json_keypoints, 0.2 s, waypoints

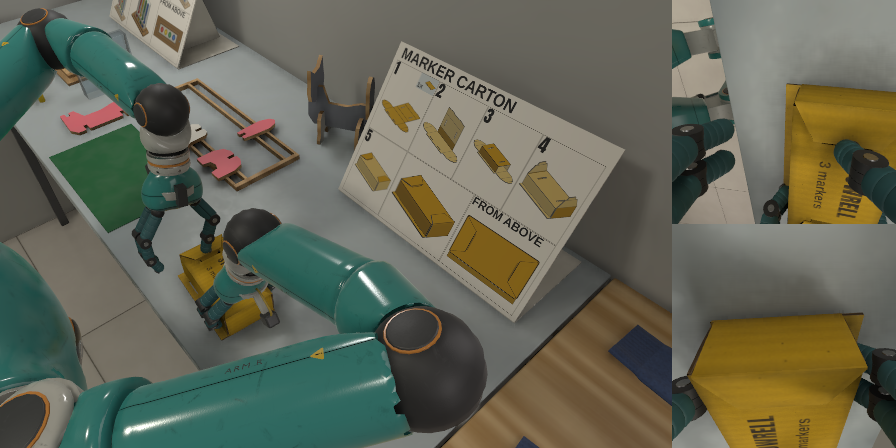R 389 -50 26, 2 37 -93, -99 11 2, 80, tips 0 -52 145, 12 46 147, -12 46 146. L 362 63 73, -21 -16 -97, 97 -14 -19, 66, tips 0 42 146, 12 -40 147, -12 -41 147. Base. Camera 158 -535 712, 47 52 -71, 74 -68 -1
{"right": {"points": [386.3, -95.0, 137.6, 439.0, -55.6, 25.4, 339.4, -44.8, 27.2], "thumb": [0.0, -51.6, 145.3], "index": [11.5, 45.6, 146.5], "middle": [-11.5, 45.7, 146.4]}, "left": {"points": [387.0, 81.6, 188.6, 403.6, 56.7, 64.8, 320.3, 68.5, 80.9], "thumb": [0.0, 42.2, 145.9], "index": [11.5, -40.5, 146.8], "middle": [-11.5, -40.7, 146.8]}, "base": [0.0, 0.0, 0.000]}

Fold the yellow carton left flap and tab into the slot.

{"right": {"points": [387.3, -93.8, 135.8, 433.0, -53.8, 23.8, 347.6, -44.5, 25.2], "thumb": [0.0, -33.8, 145.2], "index": [11.5, 29.5, 145.5], "middle": [-11.5, 31.6, 145.5]}, "left": {"points": [388.8, 83.1, 180.5, 405.6, 58.1, 56.5, 321.0, 70.0, 73.2], "thumb": [0.0, 43.7, 146.4], "index": [11.5, -40.9, 146.9], "middle": [-11.5, -40.8, 146.8]}, "base": [-0.4, -0.5, 0.000]}
